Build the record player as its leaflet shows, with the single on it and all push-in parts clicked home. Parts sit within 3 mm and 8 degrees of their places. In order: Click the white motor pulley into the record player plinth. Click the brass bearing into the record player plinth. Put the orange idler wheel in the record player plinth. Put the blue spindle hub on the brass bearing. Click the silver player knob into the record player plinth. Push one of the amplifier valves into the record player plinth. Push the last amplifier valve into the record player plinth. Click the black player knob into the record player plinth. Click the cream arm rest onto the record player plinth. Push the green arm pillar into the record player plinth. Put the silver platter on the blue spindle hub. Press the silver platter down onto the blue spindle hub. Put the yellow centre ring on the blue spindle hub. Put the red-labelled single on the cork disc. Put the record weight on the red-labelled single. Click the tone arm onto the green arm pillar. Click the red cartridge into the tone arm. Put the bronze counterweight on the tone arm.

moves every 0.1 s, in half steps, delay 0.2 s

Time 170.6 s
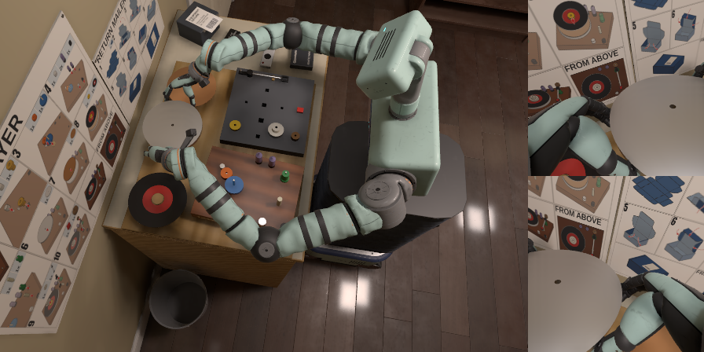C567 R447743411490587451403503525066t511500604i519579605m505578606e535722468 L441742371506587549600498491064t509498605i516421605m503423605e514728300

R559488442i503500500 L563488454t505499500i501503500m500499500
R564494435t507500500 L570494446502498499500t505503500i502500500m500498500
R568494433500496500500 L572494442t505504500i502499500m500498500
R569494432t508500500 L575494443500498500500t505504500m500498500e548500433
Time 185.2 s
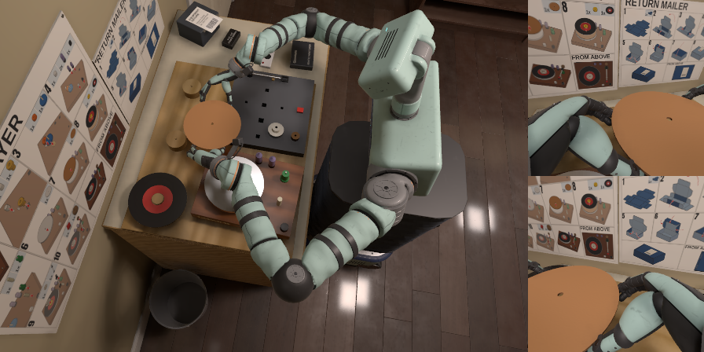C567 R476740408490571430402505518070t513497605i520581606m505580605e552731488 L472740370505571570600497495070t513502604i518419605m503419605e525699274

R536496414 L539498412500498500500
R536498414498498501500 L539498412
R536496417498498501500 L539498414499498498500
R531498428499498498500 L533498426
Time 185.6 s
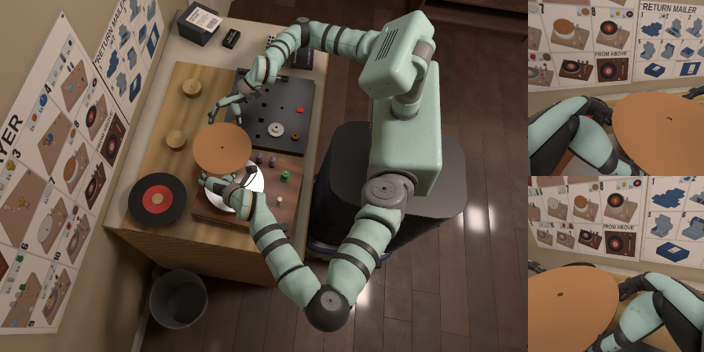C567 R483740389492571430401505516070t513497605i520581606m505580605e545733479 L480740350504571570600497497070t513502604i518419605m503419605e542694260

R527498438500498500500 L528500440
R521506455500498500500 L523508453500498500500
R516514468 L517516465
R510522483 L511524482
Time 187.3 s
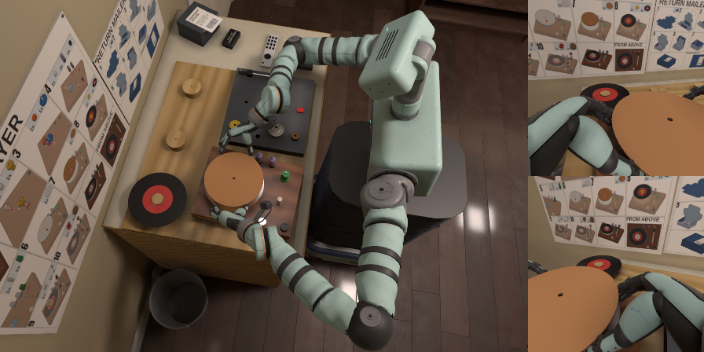C567 R491746370493571430401505515070t513497605i520581606m505580605e539739465 L488746331503571570600497499070t513502604i518419605m503419605e561689252

R503508498 L503506500
R502508499 L503508500
R503508500 L503508500
hold
Rm499499500
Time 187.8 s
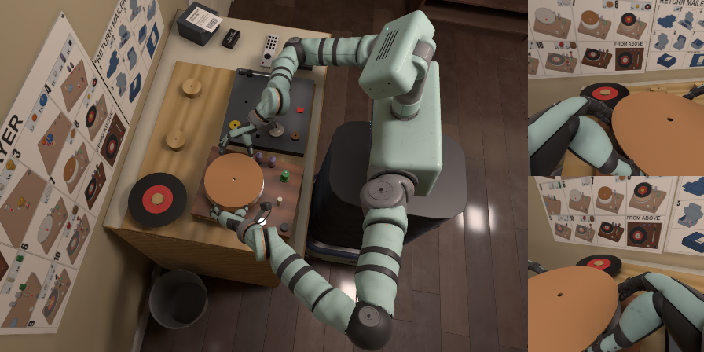C567 R491748370493571430401505515071t513497605i520581606m506580605e540740464 L488747331503571571600497499070t513502604i518419605m504419605e560689252

hold
Lm499502501
hold
R503496500 L504494505m499503501
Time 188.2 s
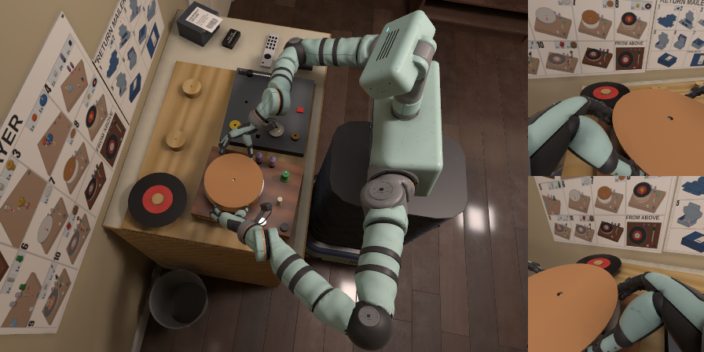C567 R491748370493571430401504515071t513497605i520581606m506581605e540740465 L488748331503571570600497499071t513502605i518419605m504418605e560689252

R502490499 L504490505
R502486499 L502488503
R503486500 L502486503
Lm500499500
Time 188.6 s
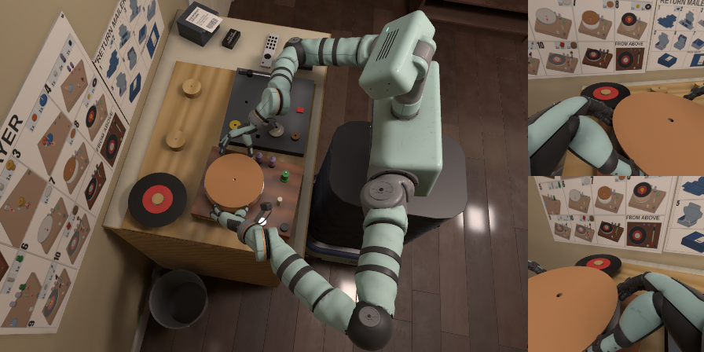C567 R491748370493571430401505515071t513497605i520581606m505581605e540740464 L488747331503571570600497499070t513502604i518419605m503420606e560689252

R504494502
Lm501499499
hold
hold
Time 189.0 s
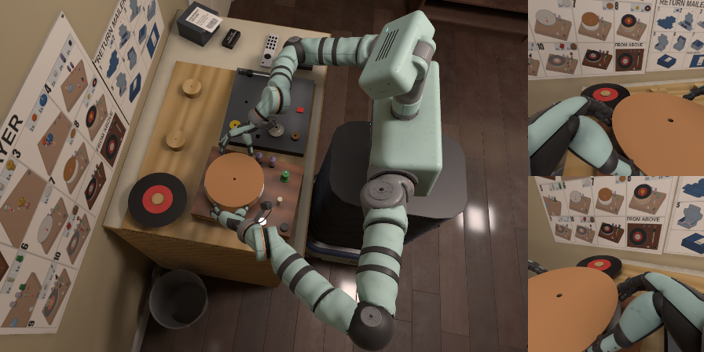C567 R491746370493571430401505515070t513497605i520581606m505580605e539739464 L488746331503571570600497499070t513502604i518419605m503420605e561689252

R501502502501500502500 L501502502501500502500
R500506503 L500508503
R501508502 L500510503
R501508502 L501508502
hold
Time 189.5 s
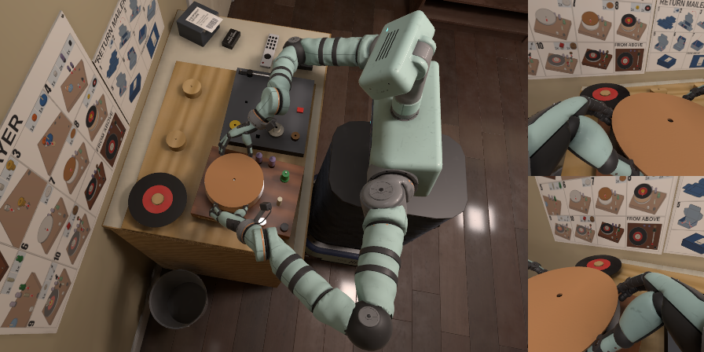C567 R491747370493571430401504515070t513497605i520581606m505580605e540739464 L488747331503571571600497499070t513502604i518419605m504420605e560689252

Lm499500501
Lm499501501
R502500499500498500500
Lm499502501
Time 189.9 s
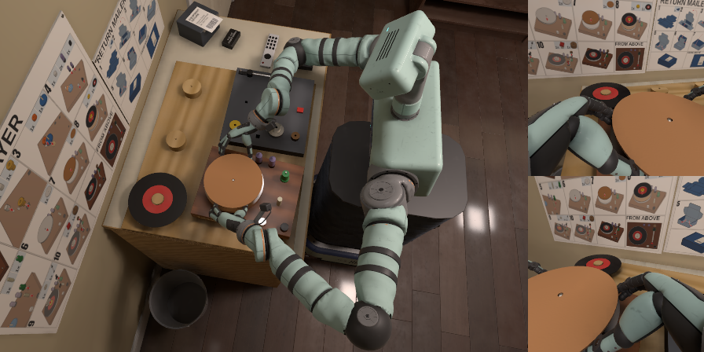C567 R491748370492571430401504515071t513497605i520581606m506581605e540740465 L488748331502571571600498499071t513502604i518419605m504418605e560690252

R503500500500500500500
hold
Rt499500500
Lm499502500
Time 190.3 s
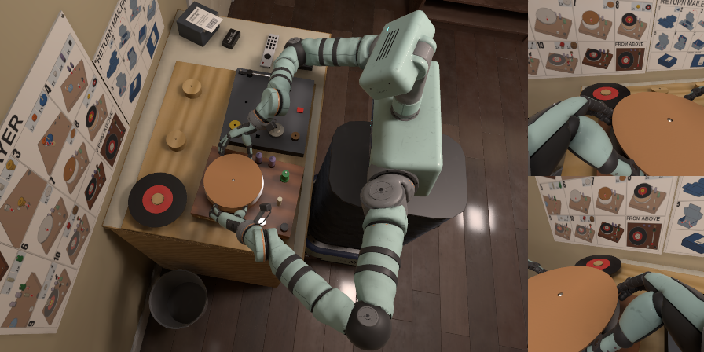C567 R491748370492571430401503515071t513497605i520581606m506581605e540740465 L488748331502571571600498499071t513502604i518419605m504418605e560690252

R501500502499498498500 L507500502
R504502505 L509502498499500498500
R505502506 L508504497m499503500
R503500508499500498500 L505500496m500501500
R504498512 L502498493m501499500
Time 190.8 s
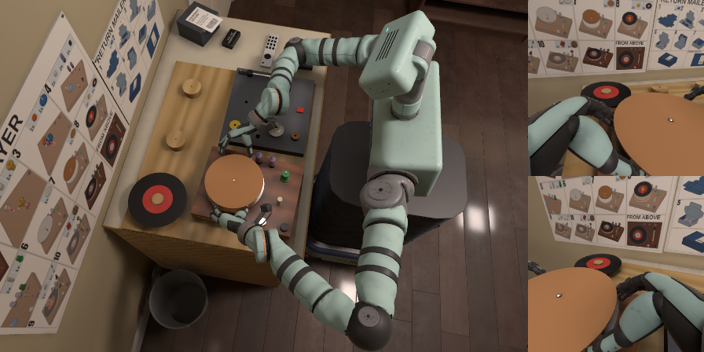C567 R491749371493571430401504514071t513497605i520581606m505580605e540741465 L488749330502571571600497499070t513502605i518419605m503420605e560690252

R505496516 L502498489t499500500
L502496493
R504498505
hold
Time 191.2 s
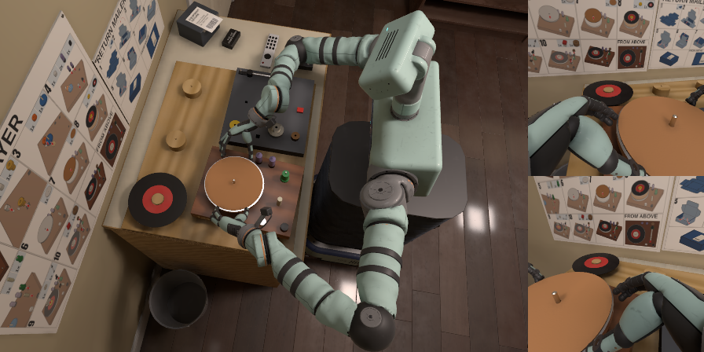C567 R491749373494571429401505514071t513497605i520581606m505580605e541741467 L488749328503571571600497499070t513502605i518419605m504420605e561689252

hold
R501484502 L504484502
R501468502 L504468502
R503452500 L502454503
R503444500 L502446503
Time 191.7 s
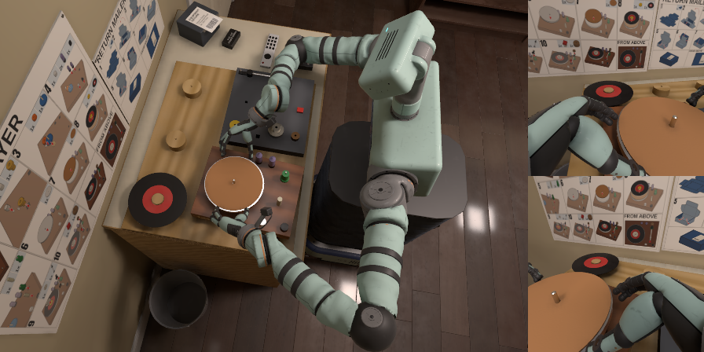C567 R491748373494571429401505514071t513497605i520581606m505580605e541740468 L488748328503571571600497499070t513502604i518419605m504419605e562689252

R503452500 L503452500
R502466503 L503464500
R502480503 L501480502
L501492502
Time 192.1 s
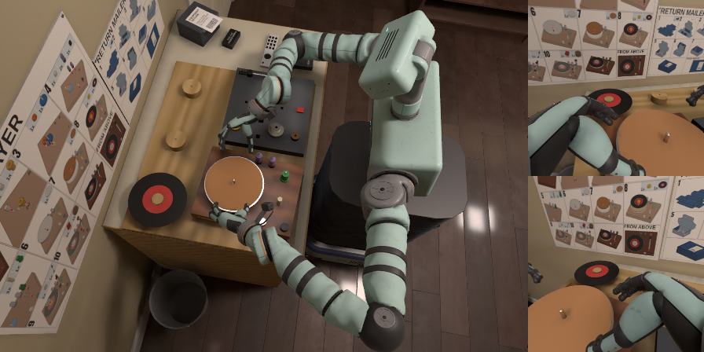C567 R491738373494571429401505514071t513497605i520581606m505580605e538734467 L489738328503571570600497499070t513502605i518419605m504419605e566686252

hold
hold
R503496500 B500501500
B499508500
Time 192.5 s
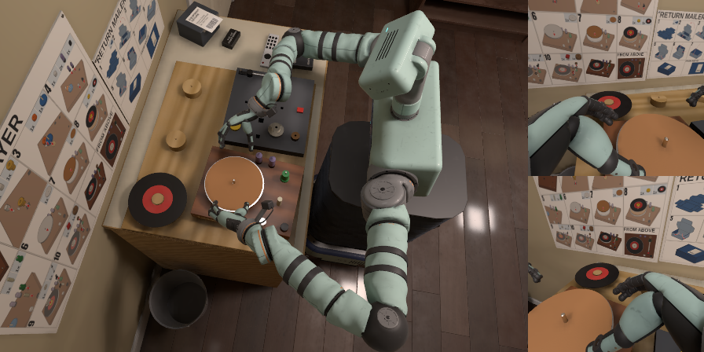C567 R491736373494571429401505514071t513497605i520581606m505580605e538732467 L488736328503571571600497499070t513502605i518419605m504419605e566686252

B496521500
B494536500
L503500488502500499500 B492547500
B491553500
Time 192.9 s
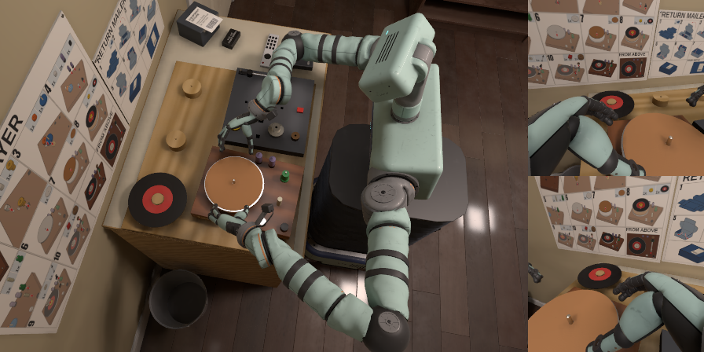C567 R491736369494570429401505514071t513497605i520581606m505580605e538732463 L488736324503571570600497499070t513502605i518419605m504419605e566686247

B491555500
B491551500
B492543499
B494532500
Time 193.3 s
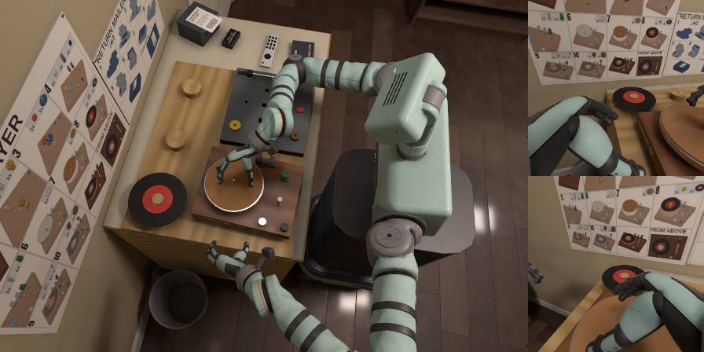C567 R491736342494571430401505514071t513497605i520581606m505580605e538732440 L489736298503571571600496499070t513502605i518419605m504419605e566686225

B497518500
hold
hold
hold
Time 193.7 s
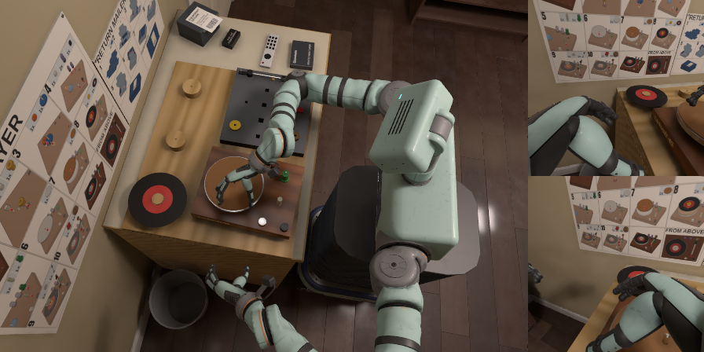C567 R492736330493571430401505514071t513497605i520581606m505580605e538732426 L489736285503570571600496499070t513502605i518419605m504419605e566686210

hold
hold
hold
hold
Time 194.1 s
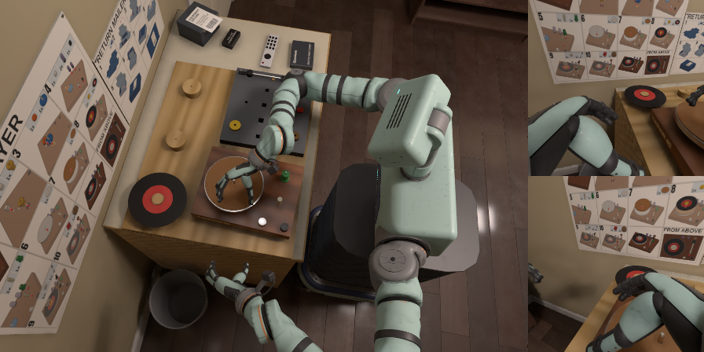C567 R491736332494570429401505514071t513497605i520581606m505580605e538732426 L489736287503571570600496499070t513502605i518419605m504419605e566686210

hold
R502496513503498500500i500499500m500497501 L495492506
R502496523507496502500t500506500i500493500m500492501 L484488512
R500496544514492502500t500510500i500489500m500488500 L465492520500502500500
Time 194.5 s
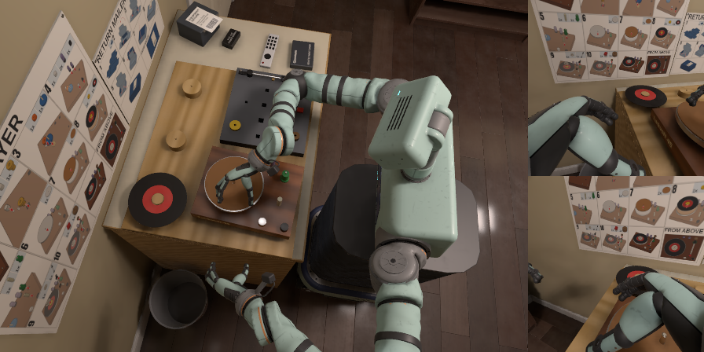C567 R491736332494571430401505514071t513497605i520581606m505580605e538732426 L488736287503571570600496499070t513502605i518419605m504419605e566686210

R500496567520486503500t500510500i500490500 L445496530
R497494587525482504500t500509499i500496499 L430496539500504500500
R498494598531482505500t500502500i500496500 L420496544
R499494603532480504500t500502500i500497500 L418496543500502503500
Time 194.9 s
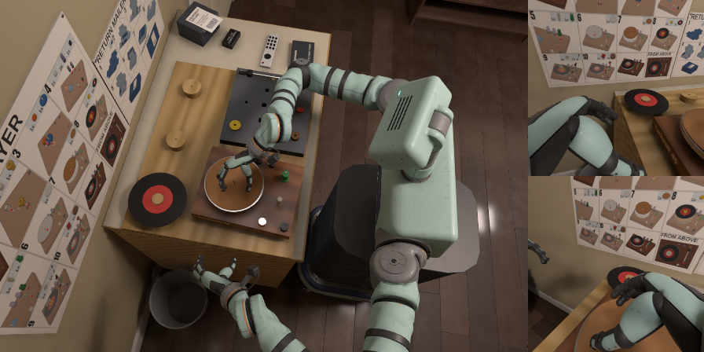C567 R491736344497579438400501506050t513507605i520571606m505569605e541729433 L479735292505571571600496498070t513502605i518419605m504419605e557689212

R500494602532480504500t500505500i500496500m500496500 L418496543500502503500
R499494600532480506500t501520497i499491499m500490498 L418496543501504502500
R497496601532480506500t500502500i500499500m501500500 L418496543e423524564
R497496601531480505500i500502500m500503500e536484536 L418496543500502503500
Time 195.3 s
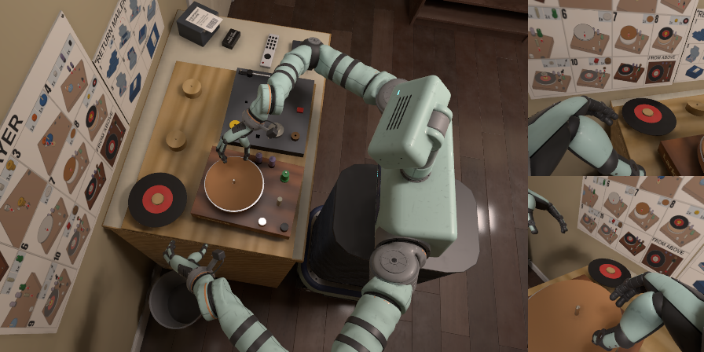C567 R490736367501591459400498491042t513512605i520567605m505566605e549721446 L460735301507571570600496494070t513502605i518419605m504419605e540696220

R499496600532480504500e532488531 L418496543500502503500
R500498594531482505500 L419498542498502501500
R498498586528484504500 L427494539500502503500
R500506572524486502500 L441496531
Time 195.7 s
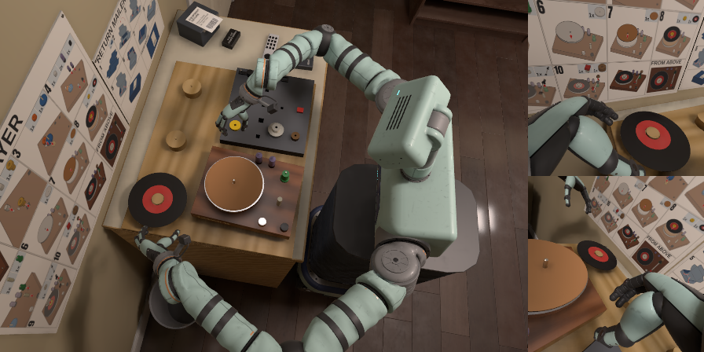C567 R489736389502598482403497475041t513513605i520567605m505566605e557717455 L441735310509571570600496491070t513502605i518419605m504419605e524702234

R501518556520488503500 L455496523500500503500
R502538536512492503500 L472498516
R503552518506496501500 L486498508500500500500
R502552506
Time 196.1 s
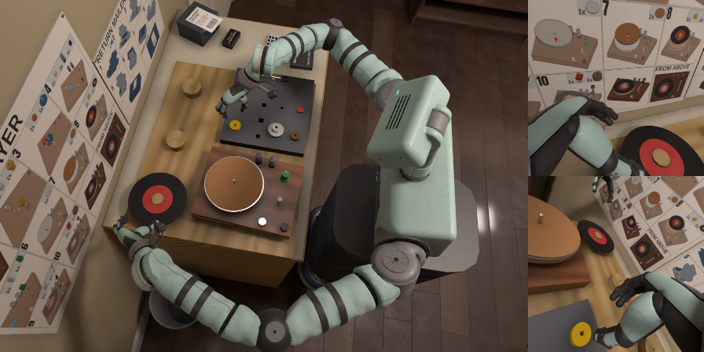C567 R488739405500600498406500465042t513512605i520567605m505567605e564715460 L429735317510571570599497489070t513502605i518419605m504419605e515706249

R502542499
R503522498
hold
hold
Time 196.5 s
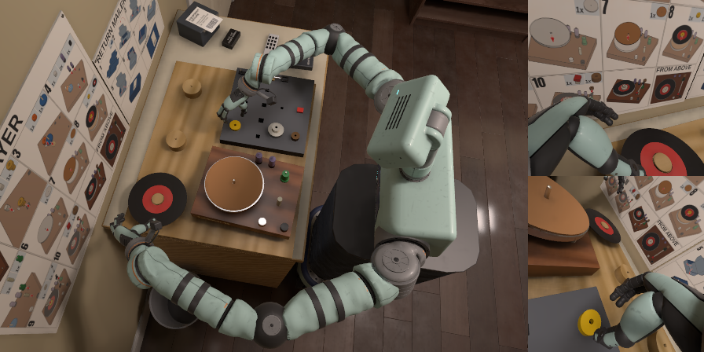C567 R488750406500600499407500464042t513512605i520567605m505567605e566721461 L427735318510571570599496489070t513502605i518419605m504419605e513707252

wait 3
R502496496 L505496496
hold
R500498497
hold
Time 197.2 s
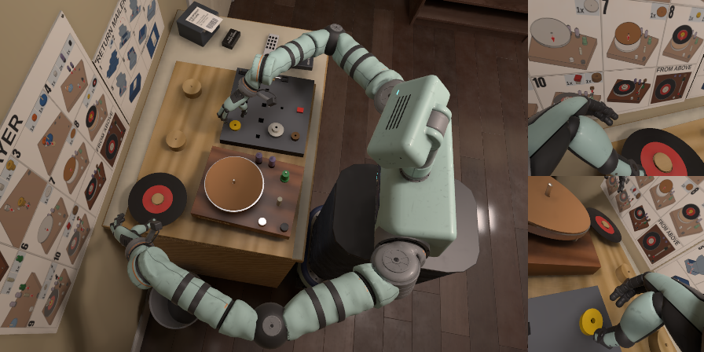C567 R488751406500600499406500465042t513512605i520567605m505567605e566721461 L427735317510571570599496489070t513502605i518419605m504419605e514707252

hold
R503518500501500502500
R506538501
R504542499
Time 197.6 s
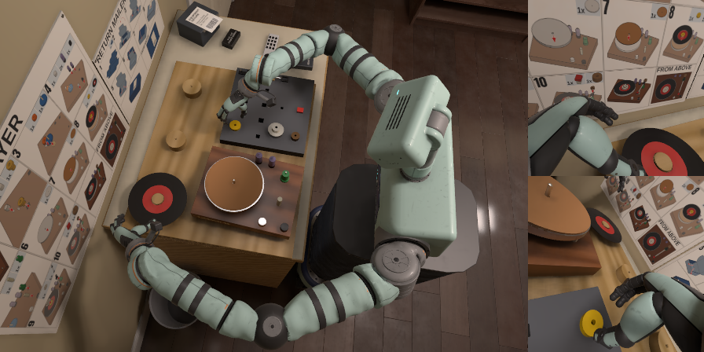C567 R488751406500600499406500465042t513512605i520567605m505567605e566722461 L427735317510571570599496489070t513502605i518419605m504419605e514707252

R502534499
R503520500
hold
hold
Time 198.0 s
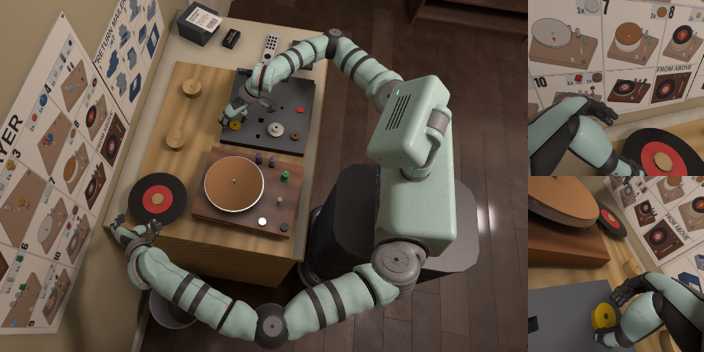C567 R488760406500600500407500464042t513512605i520567605m505567605e568726460 L427735317510571570599496489070t513502605i518419605m504419605e514707252

R502496499
Rt500504499i500497500m500498500
Rt500506499i500495500m500496500
Rt500506500m500496500
Ri500495500m500496500
Rt500503500i500495500m500496500
